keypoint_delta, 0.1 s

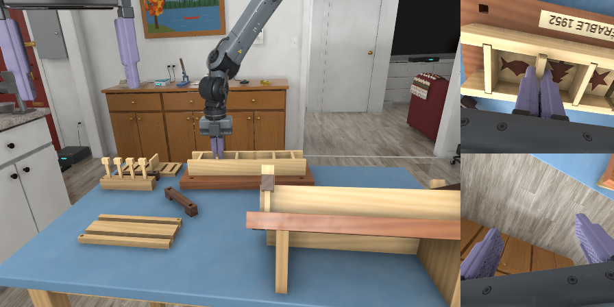R -164 37 324, 0 100 0, 89 0 46, 94. L -53 341 847, 0 100 0, 100 0 -10, 7. Base. Camera 1263, -2 37 93, 100 5 0

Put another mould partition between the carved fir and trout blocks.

R500500500 L500509500513500499487500501 B500500500
